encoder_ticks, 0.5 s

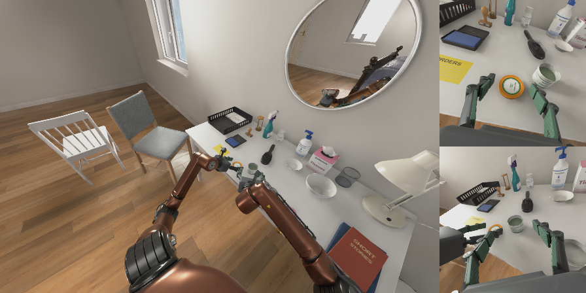R joints 85 2 -55 84 -164 70 56, 627 359 876, 72 52 -46, 59 -81 0, 100. L joints 15 37 34 106 -132 74 -13, 655 511 795, 80 -1 -59, 0 -100 0, 91. Torso joints 228. Camera 183 67 1531, 45 59 -67, 79 -61 0
3018,2068,1418,3007,185,2844,2681,100,2214,2467,2437,3258,542,2886,1905,91,228

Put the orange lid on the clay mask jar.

3017,2069,1418,3007,185,2844,2681,100,2217,2459,2424,3241,532,2866,1897,91,228
